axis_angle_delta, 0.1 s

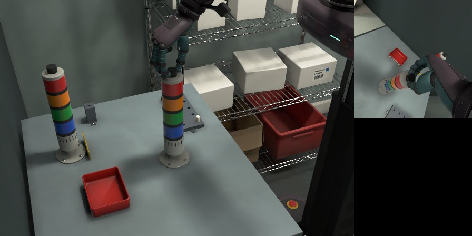R 496 -80 299, -1 -1 -100, 99 15 -1, 17, tips 15 30 124, 23 63 125, 6 62 125, -10 43 55, -22 42 50. Base. Camera 802 773 833, -28 -75 -60, -93 36 -2

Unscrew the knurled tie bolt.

position: 0.0 0.0 0.0; rotation: 0.02 -0.01 1.00 35.0; gripper: 0.2; thumb: 0.3 3.1 -1.3; index: -0.2 -1.5 -0.6; middle: -0.1 -1.6 -0.8; ring: -0.1 -0.1 0.0; little: 0.1 0.0 0.0
base: 0.0 0.0 0.0
